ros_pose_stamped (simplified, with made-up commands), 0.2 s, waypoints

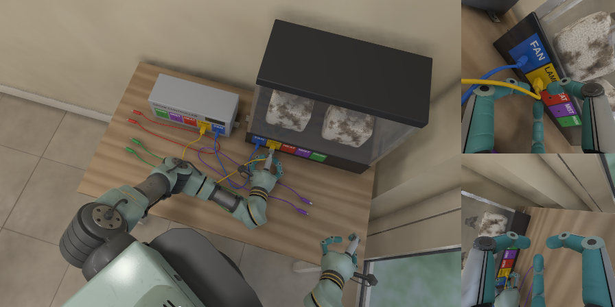R 516 -193 128, 87 14 -47, -46 -7 -88, 28, tips 0 -22 132, 20 11 132, -19 11 133. L 577 168 46, 86 47 -18, 16 10 98, 30, tips 0 24 133, 20 -11 133, -20 -12 133. Base. Camera 161 -9 1101, 28 24 -93, 72 -69 4
right_pose: {position: {x: 0.5161, y: -0.1930, z: 0.1281}, orientation: {x: -0.651, y: 0.556, z: -0.334, w: 0.394}}
right_gripper: {position: 0.0282}
right_thumb: {thumb_x: 0.0000, thumb_y: -0.0219, thumb_z: 0.1323}
right_index: {index_x: 0.0196, index_y: 0.0113, index_z: 0.1323}
right_middle: {middle_x: -0.0186, middle_y: 0.0114, middle_z: 0.1325}
left_pose: {position: {x: 0.5770, y: 0.1685, z: 0.0456}, orientation: {x: 0.389, y: 0.664, z: 0.546, w: 0.331}}
left_gripper: {position: 0.0304}
left_thumb: {thumb_x: 0.0000, thumb_y: 0.0235, thumb_z: 0.1329}
left_index: {index_x: 0.0197, index_y: -0.0115, index_z: 0.1327}
left_middle: {middle_x: -0.0201, middle_y: -0.0118, middle_z: 0.1328}
base: {forward: 0.0000, left: 0.0000, turn_left: 0.000}

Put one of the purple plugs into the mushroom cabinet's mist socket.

right_pose: {position: {x: 0.5163, y: -0.1988, z: 0.1286}, orientation: {x: -0.651, y: 0.556, z: -0.334, w: 0.394}}
right_thumb: {thumb_x: 0.0000, thumb_y: -0.0218, thumb_z: 0.1323}
right_index: {index_x: 0.0194, index_y: 0.0113, index_z: 0.1323}
right_middle: {middle_x: -0.0187, middle_y: 0.0120, middle_z: 0.1319}
left_pose: {position: {x: 0.5375, y: 0.1448, z: 0.0766}, orientation: {x: 0.399, y: 0.679, z: 0.528, w: 0.319}}
left_thumb: {thumb_x: 0.0000, thumb_y: 0.0234, thumb_z: 0.1336}
left_index: {index_x: 0.0196, index_y: -0.0115, index_z: 0.1328}
left_middle: {middle_x: -0.0202, middle_y: -0.0120, middle_z: 0.1329}
base: {forward: 0.0001, left: 0.0001, turn_left: 0.000}
